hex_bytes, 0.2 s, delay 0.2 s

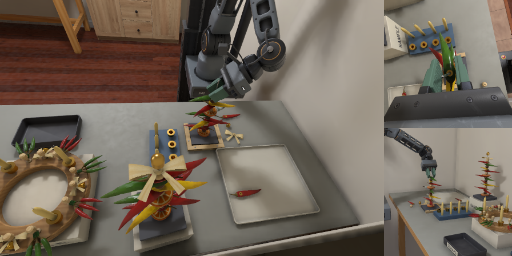R 116 359 427, -70 71 -10, -13 1 99, 25. Base. Camera 1392, 10 78 61, 99 -13 0

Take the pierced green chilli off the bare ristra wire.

800800800800800800D6B800800800
